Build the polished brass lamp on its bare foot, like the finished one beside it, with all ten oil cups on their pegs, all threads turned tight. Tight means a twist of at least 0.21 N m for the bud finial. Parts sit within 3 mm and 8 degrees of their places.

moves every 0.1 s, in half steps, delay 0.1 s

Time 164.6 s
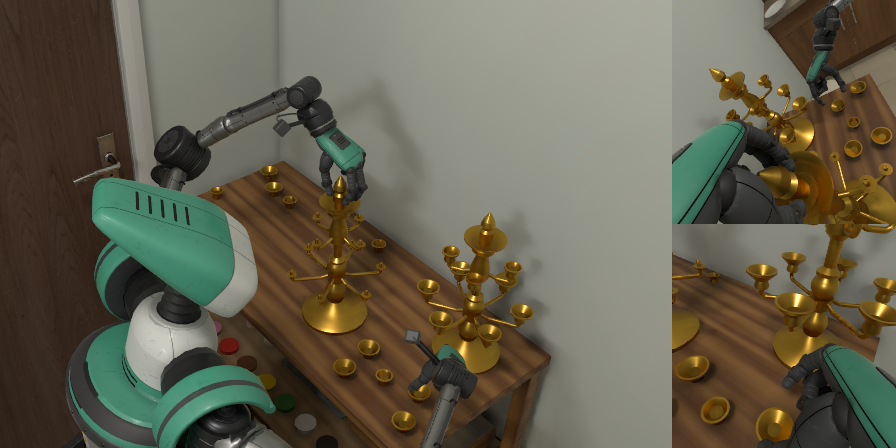C537 R554814541460587530558498582038t515511625i515583625m506544574r490540566l479539560e524778430 L510749606499600500411499546028t517476624i523433625m506433625r490460560l478460555e424747637

L500500498500386498500t499500500i500499500m500499500r500499503
L498500498498386498500t499498500i500503500m501503500r500500504l500500504
L498500498498386500500t499496500i500505500m501505500e522452476
L500498498500394500500i500504500
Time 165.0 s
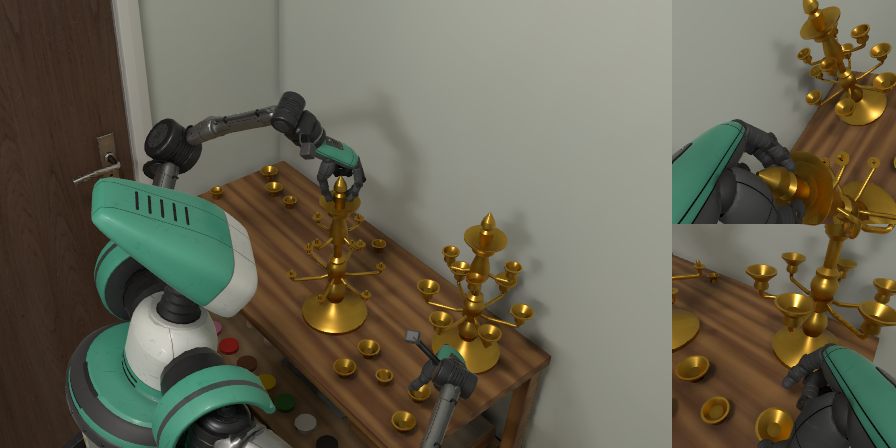C537 R554814541460587530558498582038t515511625i515583625m506544574r490540566l479539560e524778430 L510749606500600500405500468026t516475624i524433625m506433625r490460565l479461559e420742636

L500498498502432500500t500496500i500500499m499500500
L498498498502482500500t501492498i499504499m499505498r500500499l501500499
L498500502500542502500t502483495i499508498m499510496r500500497l501500497
L498500502500588502500t502479493i499511497m500512495
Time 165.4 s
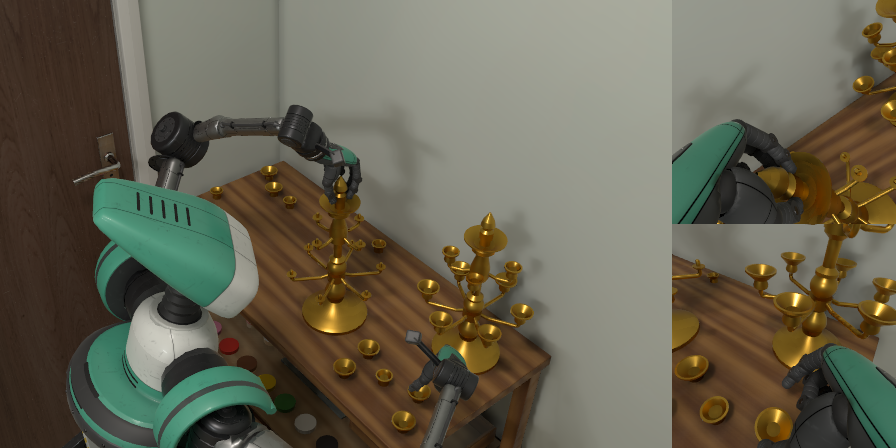C537 R555814541460587530558498582038t515511625i515583625m506544574r490540566l479539560e524778430 L510749605500600501422501437022t515472624i523435625m506434626r490460565l479461559e424735632

L500500502500610500500t501481494r500500497l500500497e468546526
L500498502500614500500r500500497
L502498502500614500500t499483495m500510497r500500497l501500498
L502500502500616500500t499484495i498508498m500509497r500500497l501499498
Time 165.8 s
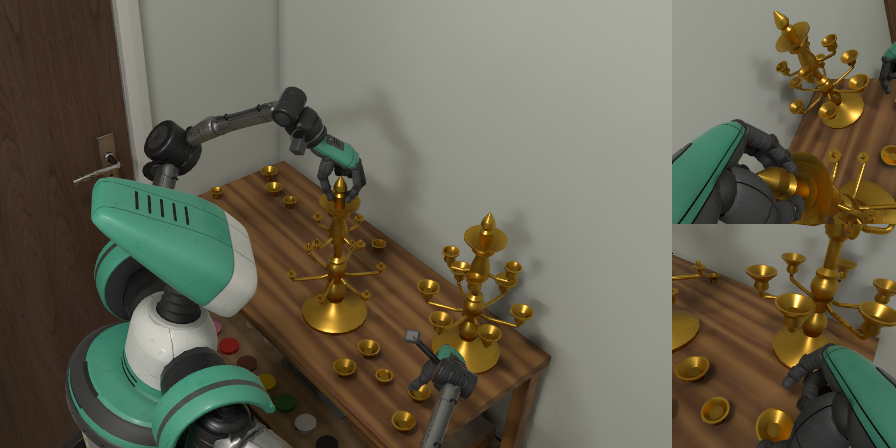C537 R554814541460587530558498582038t515511625i515583625m506544574r490540566l479539560e524778430 L510749605499600501400499507020t517471624i524437625m506436625r490460561l479460556e419743636

L502498500498616500500t499485495l500499498e544516500
L502498500498616500500t499489497i499505499m499506498
L502500500500616500500t500496499i500502499m500502499r500500501l500501500
L502500500500608500500t500501500i501500500m500499500l500501501e580498476
